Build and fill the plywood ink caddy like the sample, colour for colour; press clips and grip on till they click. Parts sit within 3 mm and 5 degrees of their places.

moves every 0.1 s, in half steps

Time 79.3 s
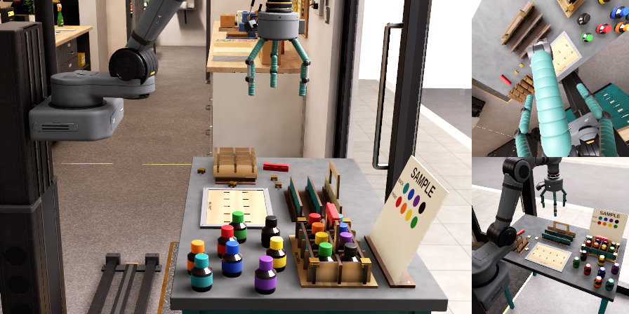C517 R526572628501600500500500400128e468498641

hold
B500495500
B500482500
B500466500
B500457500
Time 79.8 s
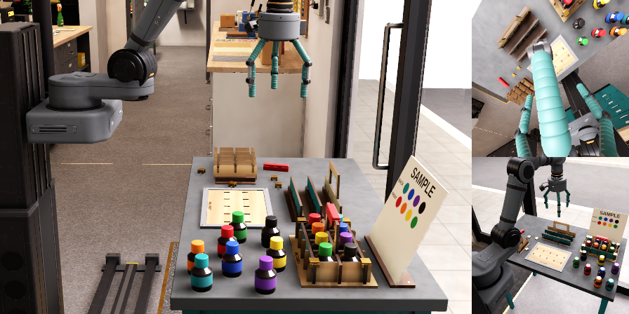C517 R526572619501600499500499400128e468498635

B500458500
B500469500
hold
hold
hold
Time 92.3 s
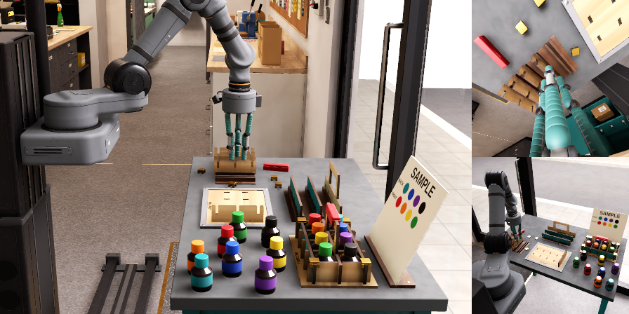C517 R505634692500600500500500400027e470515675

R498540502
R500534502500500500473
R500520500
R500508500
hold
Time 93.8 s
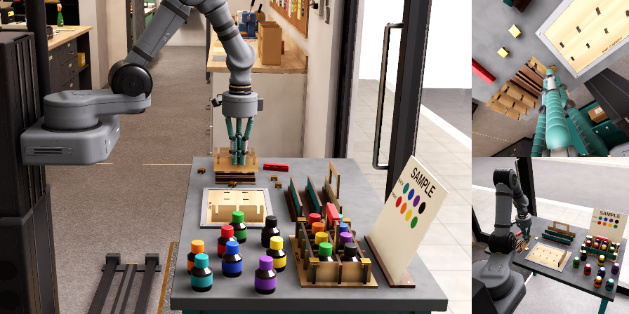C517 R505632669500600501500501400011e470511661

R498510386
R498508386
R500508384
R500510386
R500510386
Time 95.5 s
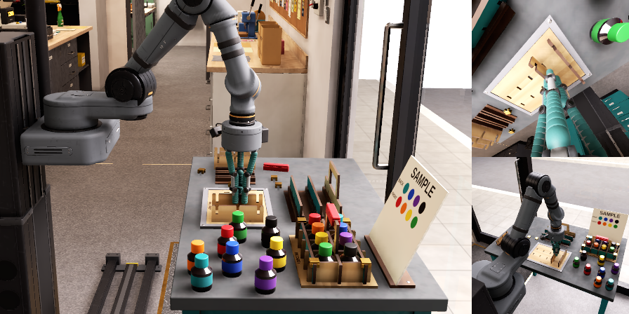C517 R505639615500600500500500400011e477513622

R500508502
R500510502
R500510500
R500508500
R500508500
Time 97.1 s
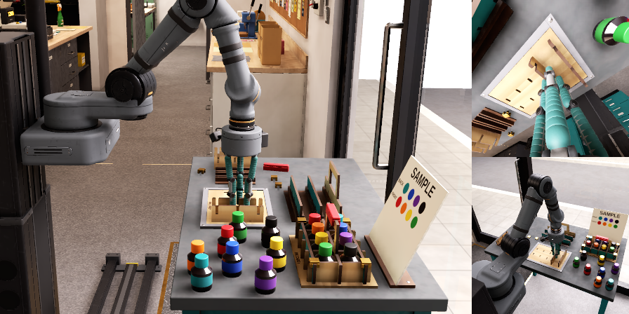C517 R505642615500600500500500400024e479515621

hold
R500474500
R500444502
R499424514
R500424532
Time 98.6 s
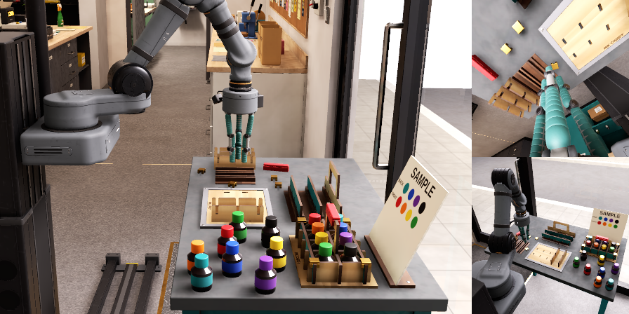C517 R505630678500600500500500400024e469511662

R500510618
R500510614500500500500
R501508594
R502506568
R502504538
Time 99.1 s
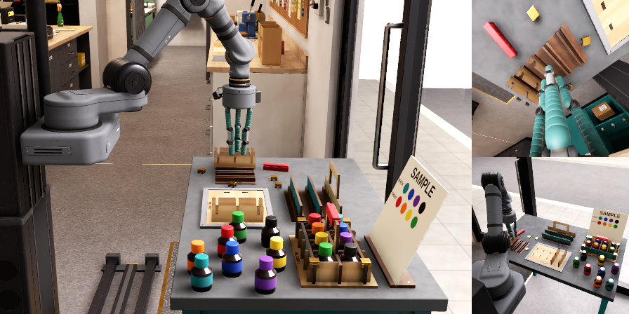C517 R505632703500600499500499400027e469517680

R501502518
hold
hold
hold
hold
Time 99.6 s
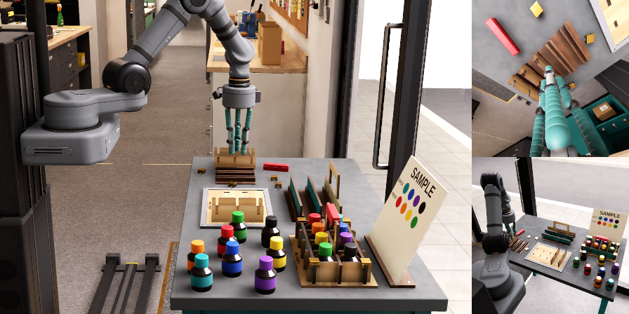C517 R505632704500600500500500400027e469517682

hold
R498516500
R498534498
R498540498
R500534500500500500473
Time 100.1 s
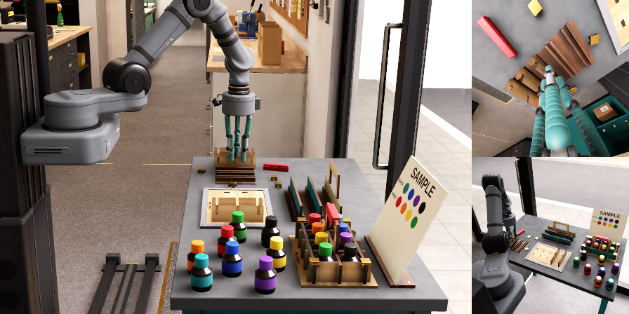C517 R505639704500600500500500400027e472520683

R500520500
R500508500
hold
hold
hold
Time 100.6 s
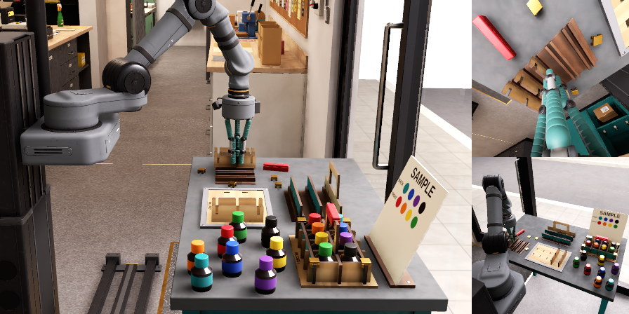C517 R505641704500600500500500400012e473521684

hold
hold
R500476500
R500452492
R500450460
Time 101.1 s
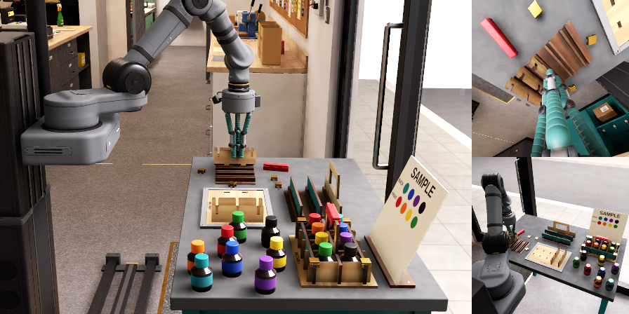C517 R505634703501600500500500400011e471518682

R500462424
R499484400
R500502390e505482438
R500510386500500502500e509488436
R500510388
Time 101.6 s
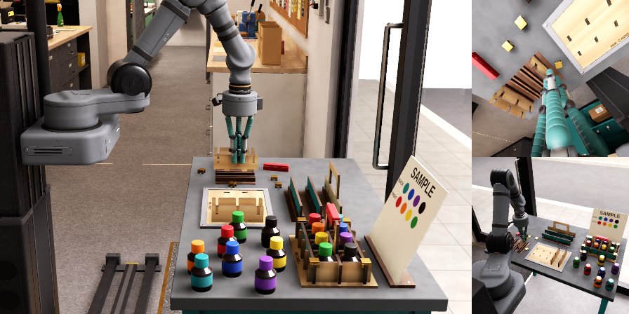C517 R505632675500600501500501400011e470512665

R498508386
R500508386
R500508386
R500510388
R500510390500500500500
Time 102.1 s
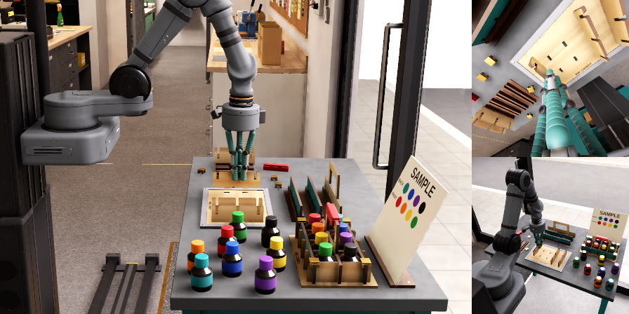C517 R505635644500600500500500400011e474511645

R499510396
R498512420
R499516448
R501514474
R502510492
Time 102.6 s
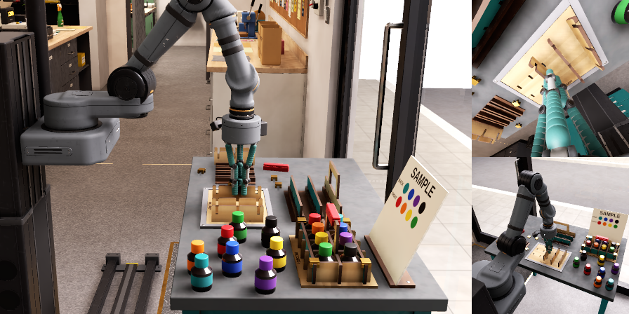C517 R505638628500600501500501400011e477513632

R500506500
hold
hold
hold
hold
R500504500
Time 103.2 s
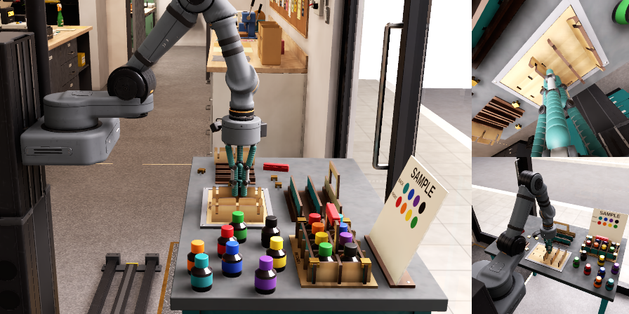C517 R505639628500600500500500400011e477513632

R500508500
R500510500500500498500
R500510502
R498510502
R498510500
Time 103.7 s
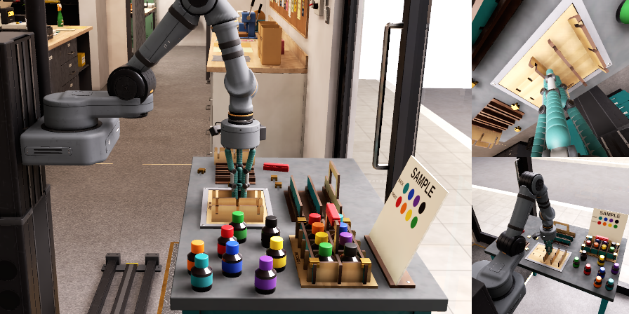C517 R505641629501600500500500400011e479514632

hold
hold
hold
R500502500500500500513
hold
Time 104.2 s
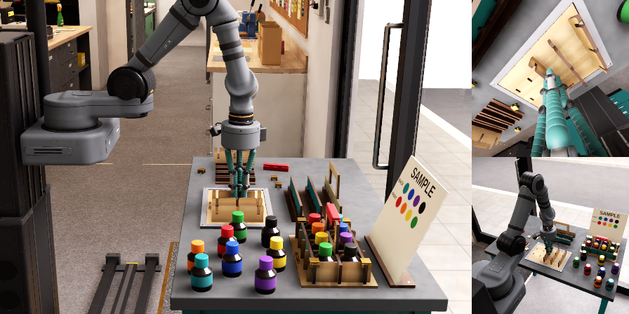C517 R505642629500600500500500400013e479515632

R500502500
hold
hold
hold
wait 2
R500474500
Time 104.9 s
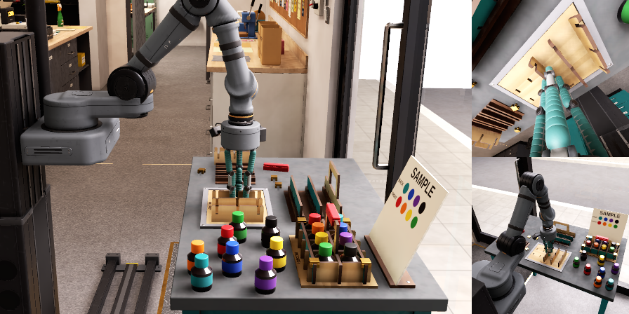C517 R505642629500600500500500400024e480515632

R500446502
R499426512
R501424528
R503452566
R501486602
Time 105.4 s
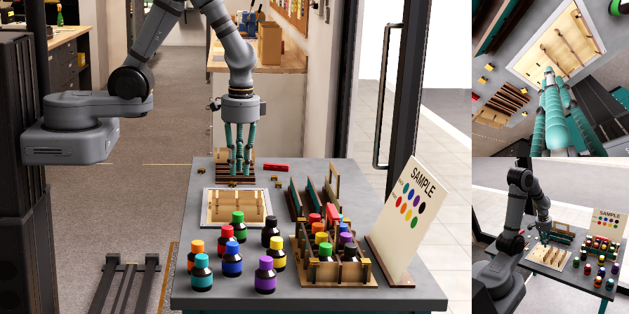C517 R505626635501600501500501400024e467506638

R500506620
R502510622
R502510618500500500500
R500510618
R500508618
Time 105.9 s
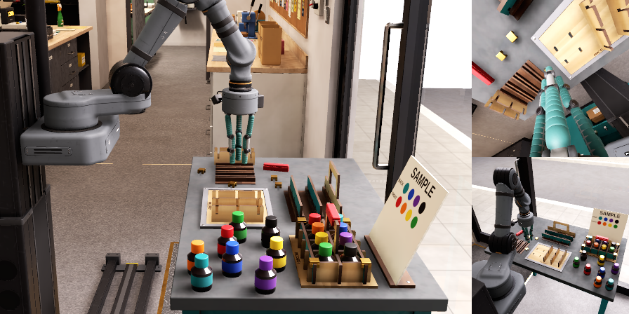C517 R505628671500600500500500400024e468509658

R500508618
R502510618
R502510618502500500503
R500510616
R500510612
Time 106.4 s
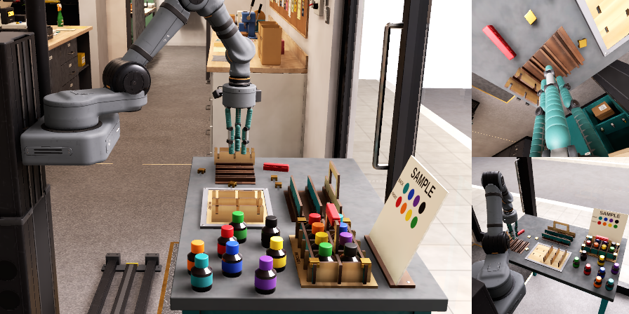C517 R505631702500600500500500400027e469515679

R501508590
R501506566
R502504538
R501500518
R500500506
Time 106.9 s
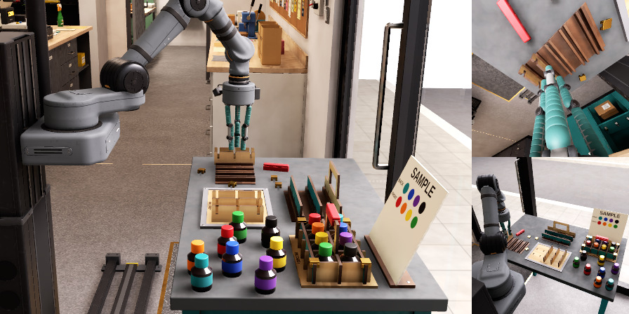C517 R505632715500600500500500400027e469520688

hold
R500500500500500500500
hold
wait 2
R500518500
R500534500
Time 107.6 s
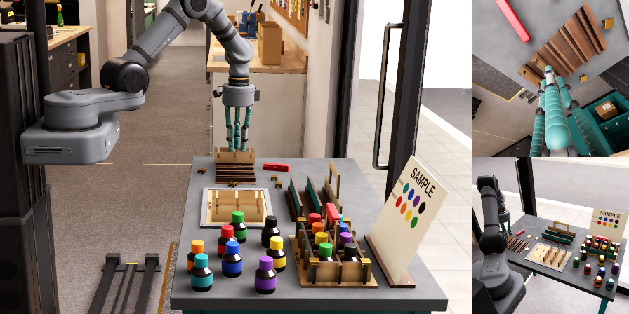C517 R505635715500600500500500400027e469521689

R500538500
R500534500500500500473
R498522500
hold
hold
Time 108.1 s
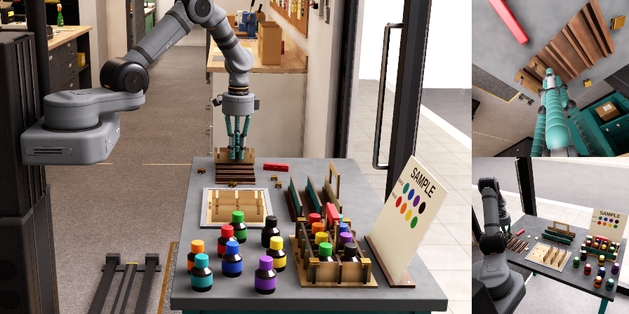C517 R504641715500600500500500400015e472525691

R500500500
hold
hold
hold
hold
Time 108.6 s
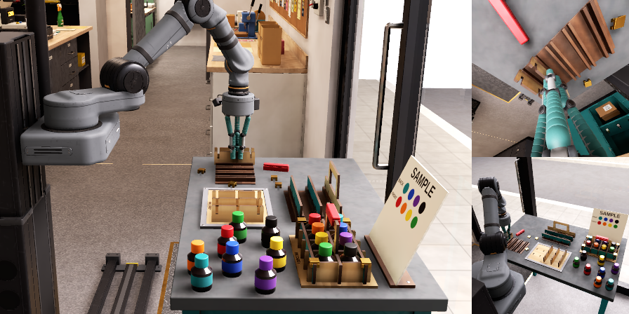C517 R505641715500600500500500400011e472525691

R500470498
R501444488
R499448450
R499470408
R502492382
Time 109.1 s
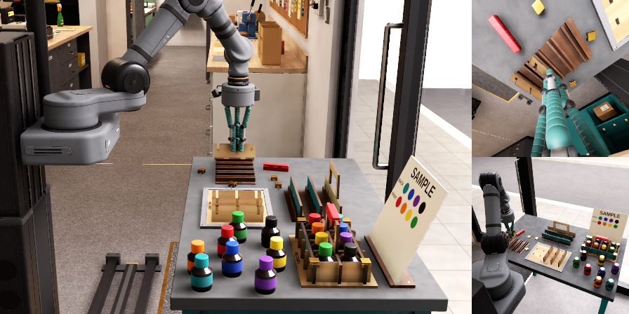C517 R505631702501600501500501400011e468517682

R501504374
R499510374
R499510374
R500512376
R500512376
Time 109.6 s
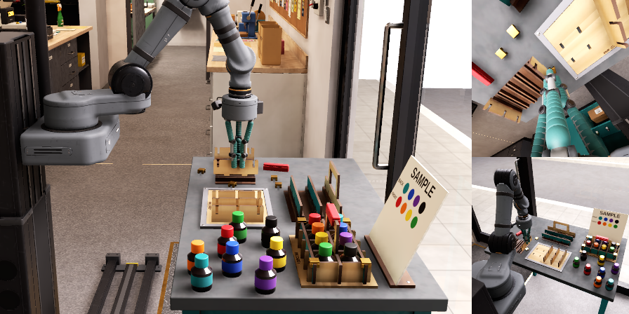C517 R505634668500600501500501400011e472512661

R500512376
R498512382
R497514402
R500514428
R500514462
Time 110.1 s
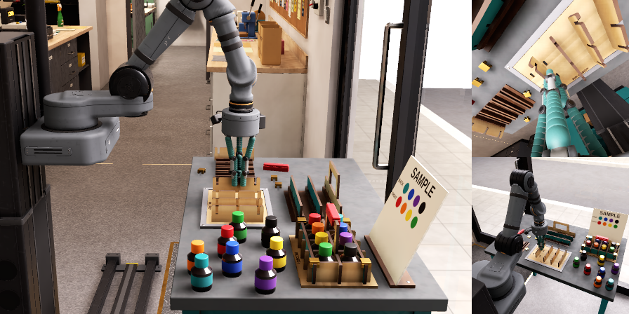C517 R505637642500600500500500400011e476512642

R501510486
R500506498
hold
hold
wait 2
R500504502
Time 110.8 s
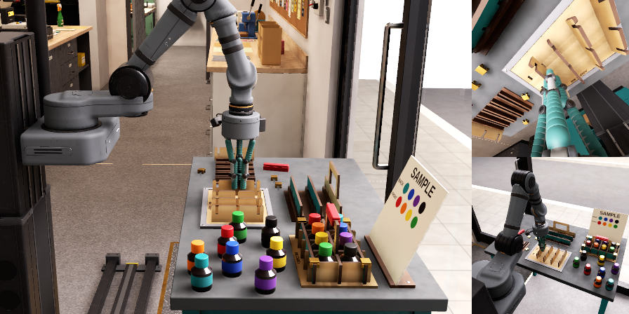C517 R505639641500600500500500400011e477513641

R500508502500500498500
R500510500
R500510500
R500510500
R500510500
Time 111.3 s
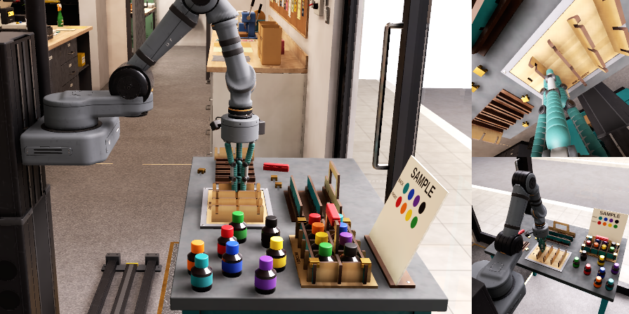C517 R505641642501600500500500400011e479514641

hold
hold
hold
R500500500500500500500
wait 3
R500500500500500500513
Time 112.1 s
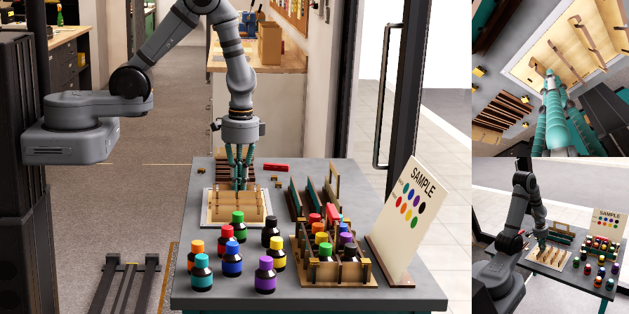C517 R505642642500600500500500400011e479515641

hold
hold
hold
hold
hold
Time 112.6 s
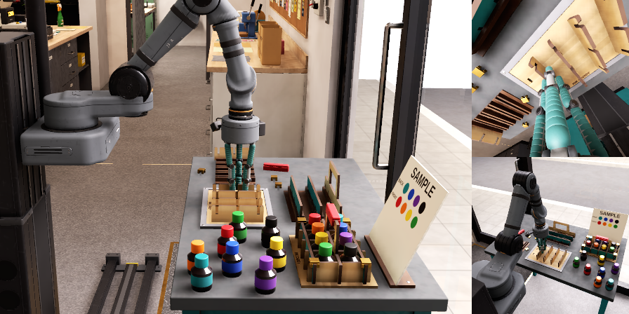C517 R505642642500600500500500400024e479515641

hold
hold
R500476500
R500448502
R500426508
R499422522
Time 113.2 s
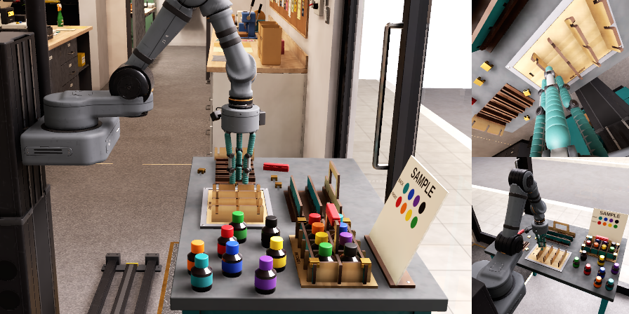C517 R505632642501600500500500400024e472509642

R501450560
R501484598
R502506618
R502510622
R500510618
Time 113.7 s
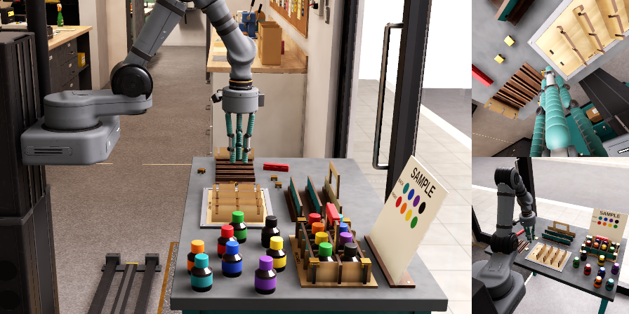C517 R505627667500600500500500400024e467508657

R500510616
R500512618
R502512618
R502510620
R502510618500498498503
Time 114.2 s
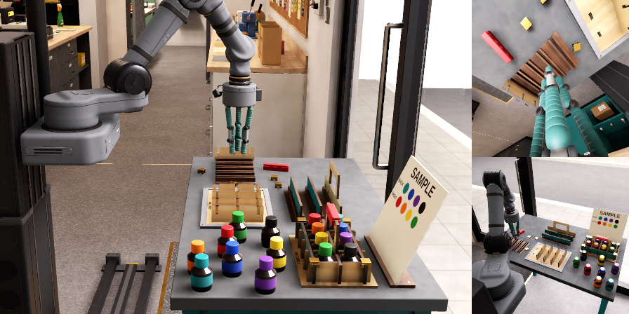C517 R505629699500600500500500400024e468515678

R500510614
R500512610502500498500
R501510590
R501506564
R502502538502500500500
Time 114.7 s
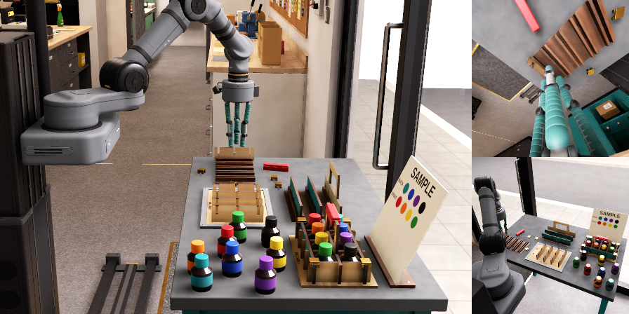C517 R505632723500600499500499400027e468524694

R501502518
R502500506
hold
hold
hold
hold
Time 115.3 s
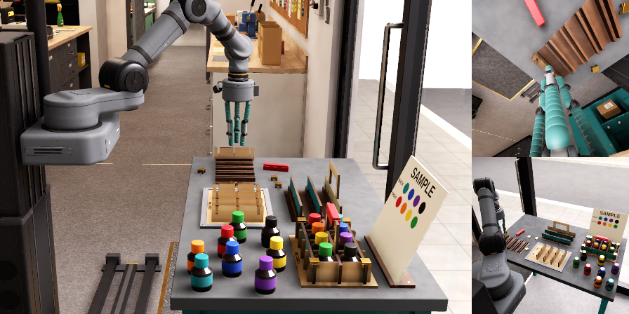C517 R505632727500600500500500400027e468525695

R500518500
R498534500
R498540500
R500532500500500500473
R500520500
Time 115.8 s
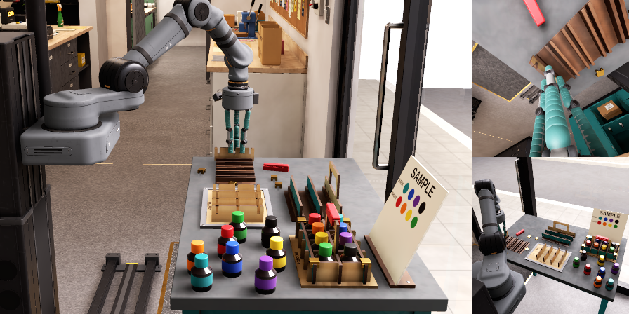C517 R504639727500600500500500400027e470528697

R500508500
hold
hold
hold
hold
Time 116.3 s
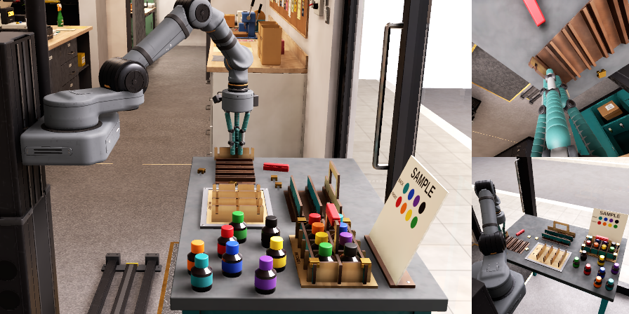C517 R504640727500600500500500400012e470529697

hold
R500472498
R501446490
R501448450
R499468408
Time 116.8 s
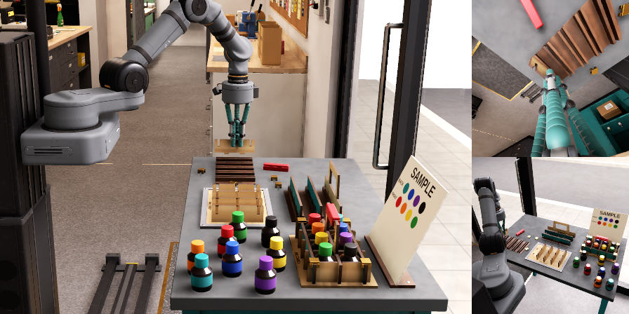C517 R504632723501600500500500400011e468523693

R500490384
R500502376
R500508376
R500508376
R498508376
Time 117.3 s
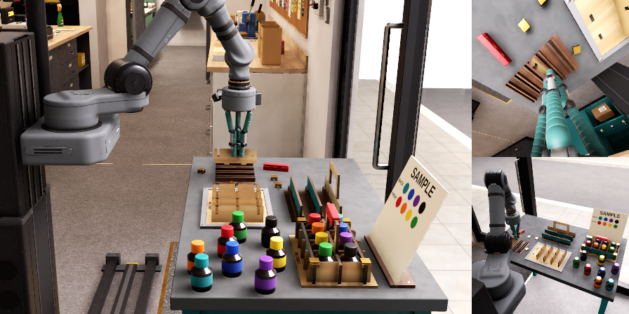C517 R505632690501600500500500400011e470514673

R498510378
R500514380
R500518384500500500500
R499518406
R500518432
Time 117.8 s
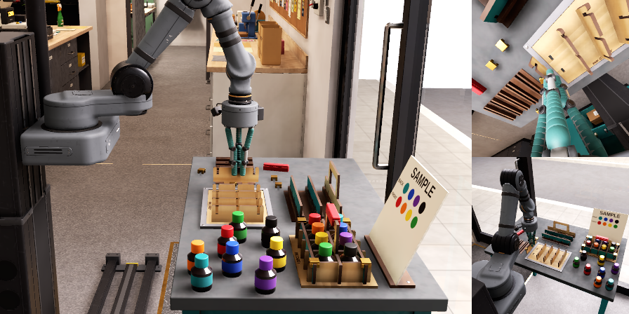C517 R505636662501600501500501400011e474512653

R500516464
R501512488
R500506498
hold
hold
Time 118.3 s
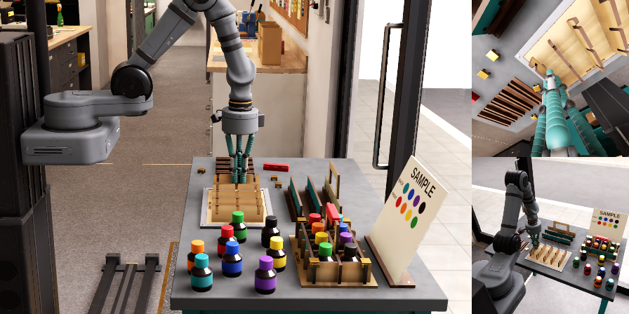C517 R505639655501600500500500400011e477513650

hold
hold
R500504500
R500508500
R500508500
R500508500
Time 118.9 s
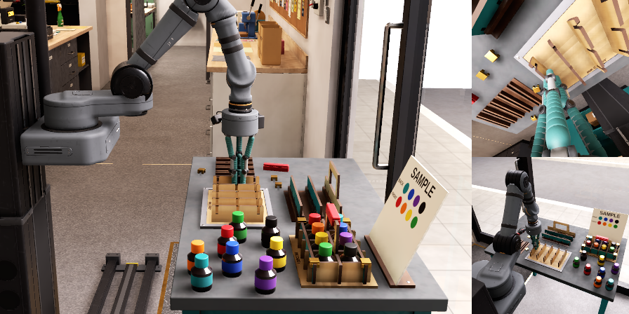C517 R505640655501600500500500400011e478514650

R498510500
R498510500
R500506500
hold
hold
R500500500
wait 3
R500500500500500500513
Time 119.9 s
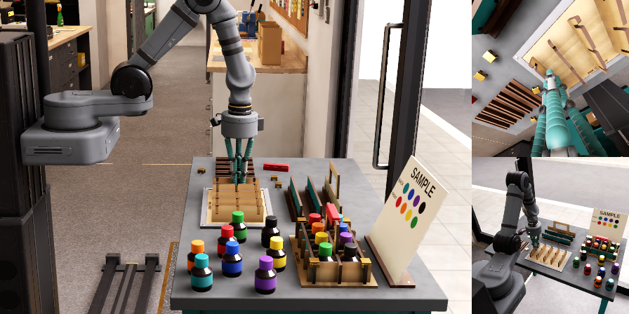C517 R505642655501600500500500400011e479515650

hold
hold
hold
hold
hold
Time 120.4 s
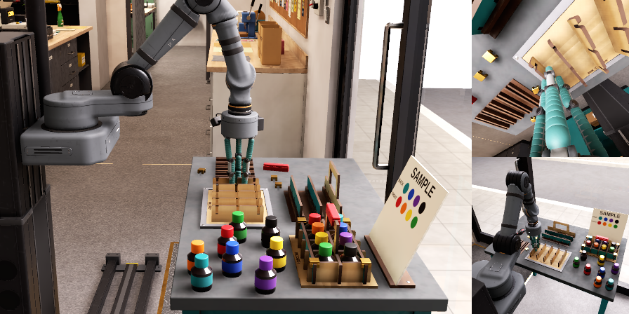C517 R505642655500600500500500400024e479515650

hold
hold
hold
hold
hold
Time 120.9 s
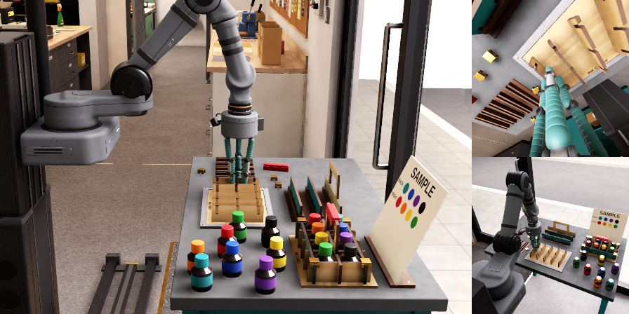C517 R505642655501600500500500400024e479515650

hold
R500476500
R502448500
R506428496500508500500
R515426489500518500500
